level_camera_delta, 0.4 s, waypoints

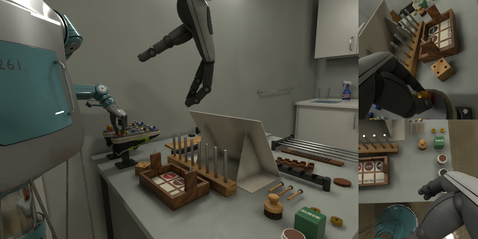R -20 -8 393, -68 66 32, 71 69 10, 96, tips 15 -12 123, 21 106 124, 4 106 125. L -302 230 975, 0 100 0, -94 0 33, 3, tips 16 -34 125, 16 -59 126, 7 -44 64. Base. Camera 416, -1 18 98, 100 4 0

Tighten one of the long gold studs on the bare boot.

R500500501500500500500t500500500i500500500 L502500499500608500497t501478492i503520492m500500500 B500500500
